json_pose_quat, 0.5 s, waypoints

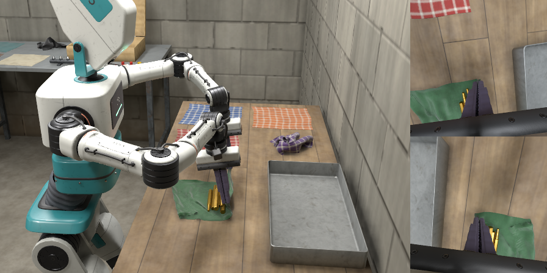R 486 -128 76, 18 -2 -98, -98 9 -18, 2. L 503 99 76, 17 -2 -99, 98 -9 17, 2. Base. Camera 432 -1441 876, -1 91 -41, 100 1 0
{"right": {"position": [0.486, -0.128, 0.076], "rotation": [0.060, -0.671, 0.736, -0.065], "gripper": 0.002}, "left": {"position": [0.503, 0.099, 0.076], "rotation": [0.065, 0.737, 0.670, 0.057], "gripper": 0.002}, "base": [0.000, 0.000, 0.000]}

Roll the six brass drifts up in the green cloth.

{"right": {"position": [0.451, -0.124, 0.061], "rotation": [0.105, -0.665, 0.730, -0.117], "gripper": 0.005}, "left": {"position": [0.468, 0.104, 0.061], "rotation": [0.115, 0.731, 0.664, 0.106], "gripper": 0.004}}
